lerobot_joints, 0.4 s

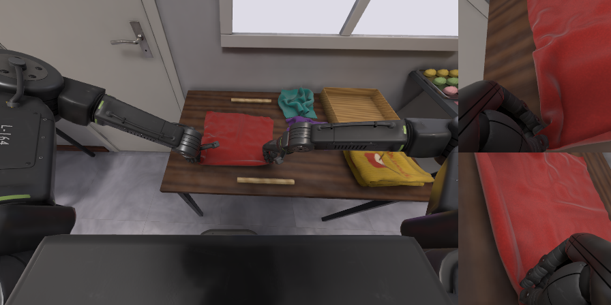R joints 88 54 -117 122 56 -49 45, 418 -162 801, -20 -15 -97, 78 57 -25, 0, tips 14 37 104, 19 47 106, 4 43 105, -10 38 102, -23 40 91. L joints 101 30 -132 122 55 -66 126, 418 124 802, -23 -8 -97, -90 -37 24, 0, tips 14 -38 102, 17 -48 105, 4 -45 104, -11 -43 102, -23 -44 92. Torso joints 681. Base. Head 0 58. Camera 123 0 1336, 53 0 -85, 0 -100 0
{"right_j1.pos": 88.4, "right_j2.pos": 53.8, "right_j3.pos": -117.3, "right_j4.pos": 121.6, "right_j5.pos": 55.7, "right_j6.pos": -49.1, "right_j7.pos": 44.9, "right_grip.pos": 0, "right_thumb_x.pos": 13.9, "right_thumb_y.pos": 37.1, "right_thumb_z.pos": 103.9, "right_index_x.pos": 18.6, "right_index_y.pos": 47.2, "right_index_z.pos": 106.4, "right_middle_x.pos": 3.8, "right_middle_y.pos": 42.9, "right_middle_z.pos": 105.4, "right_ring_x.pos": -10.3, "right_ring_y.pos": 38.2, "right_ring_z.pos": 102.3, "right_little_x.pos": -23.0, "right_little_y.pos": 40.1, "right_little_z.pos": 91.3, "left_j1.pos": 101.1, "left_j2.pos": 30.4, "left_j3.pos": -132.5, "left_j4.pos": 122.2, "left_j5.pos": 54.6, "left_j6.pos": -66.3, "left_j7.pos": 126.2, "left_grip.pos": 0, "left_thumb_x.pos": 14.5, "left_thumb_y.pos": -38.0, "left_thumb_z.pos": 102.0, "left_index_x.pos": 16.8, "left_index_y.pos": -48.1, "left_index_z.pos": 104.9, "left_middle_x.pos": 3.5, "left_middle_y.pos": -45.2, "left_middle_z.pos": 104.1, "left_ring_x.pos": -10.8, "left_ring_y.pos": -42.8, "left_ring_z.pos": 102.0, "left_little_x.pos": -22.7, "left_little_y.pos": -44.4, "left_little_z.pos": 91.9, "t1.pos": 680.5, "forward.pos": 0.0, "left.pos": 0.0, "turn_left.pos": 0.0, "pan.pos": 0.1, "tilt.pos": 57.9}

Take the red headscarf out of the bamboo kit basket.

{"right_j1.pos": 86.8, "right_j2.pos": 53.6, "right_j3.pos": -117.2, "right_j4.pos": 121.6, "right_j5.pos": 52.8, "right_j6.pos": -48.2, "right_j7.pos": 46.4, "right_grip.pos": 0, "right_thumb_x.pos": 13.5, "right_thumb_y.pos": 45.5, "right_thumb_z.pos": 100.6, "right_index_x.pos": 16.7, "right_index_y.pos": 37.8, "right_index_z.pos": 103.0, "right_middle_x.pos": 3.7, "right_middle_y.pos": 40.7, "right_middle_z.pos": 103.6, "right_ring_x.pos": -10.3, "right_ring_y.pos": 38.2, "right_ring_z.pos": 102.3, "right_little_x.pos": -22.9, "right_little_y.pos": 40.1, "right_little_z.pos": 91.3, "left_j1.pos": 100.3, "left_j2.pos": 31.5, "left_j3.pos": -133.4, "left_j4.pos": 125.7, "left_j5.pos": 50.8, "left_j6.pos": -67.3, "left_j7.pos": 128.2, "left_grip.pos": 0, "left_thumb_x.pos": 15.1, "left_thumb_y.pos": -51.1, "left_thumb_z.pos": 95.5, "left_index_x.pos": 16.6, "left_index_y.pos": -38.0, "left_index_z.pos": 100.9, "left_middle_x.pos": 3.8, "left_middle_y.pos": -41.9, "left_middle_z.pos": 102.4, "left_ring_x.pos": -10.8, "left_ring_y.pos": -42.8, "left_ring_z.pos": 102.0, "left_little_x.pos": -22.8, "left_little_y.pos": -44.3, "left_little_z.pos": 91.9, "t1.pos": 680.5, "forward.pos": 0.0, "left.pos": 0.2, "turn_left.pos": 0.0, "pan.pos": 0.2, "tilt.pos": 57.8}
